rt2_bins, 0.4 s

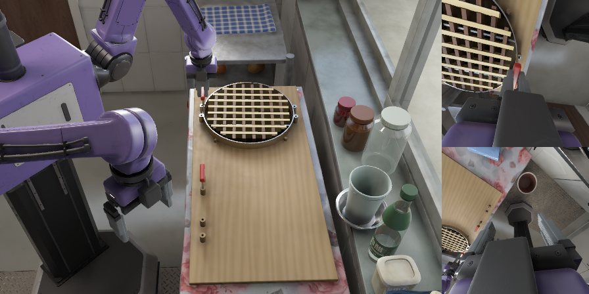R 539 -19 391, 0 0 -100, 0 -100 0, 94. L 139 522 130, 0 0 -100, -72 -69 0, 13. Base. Camera 971 -264 1074, -48 50 -73, 73 68 -1

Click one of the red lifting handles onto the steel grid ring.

0 128 128 128 128 128 128 0 123 128 125 133 135 124 255 128 128 128
